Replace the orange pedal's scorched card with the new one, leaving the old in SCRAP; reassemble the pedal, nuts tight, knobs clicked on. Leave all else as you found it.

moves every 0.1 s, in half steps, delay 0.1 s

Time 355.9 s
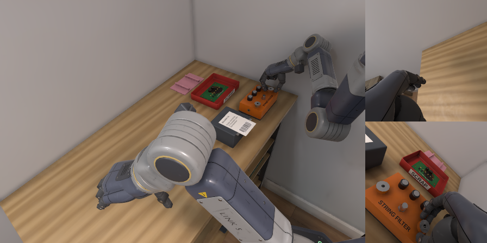C545 R581656446500600500413500550026t515527624i524567625m506567625r490541563l479540557e594628365 L470605303500600500596500473096t515512623i521394624m504394625r487393622l472396602e536614273

hold
R504498498502504500500
R504498498502510500500i500499500m500498499
R504500498500524500500t501508498i499497499m500495498r500500498l501501498
R504500498498552498500t501511497i499495498m500494497r500500497
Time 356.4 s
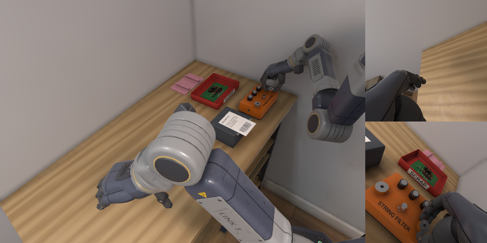C545 R581656446500600501415500553020t515529624i524564626m506564626r490540566l478539559e596628364 L469605303500600500596500473096t515512623i521394624m504394625r487393622l472396602e536614273

R504500496500576498500t501509497r500500497l501500497
R504500496502584500500t501511497i499492498m499492497r500500497l501500498
R502498498502584502500t501512497m499491497r500500497l500500498
R502498498502586502500t502513496i498490497m500490496r500500497l500500498
R502500498500592500500t502514496m500491497r500500497l500500498
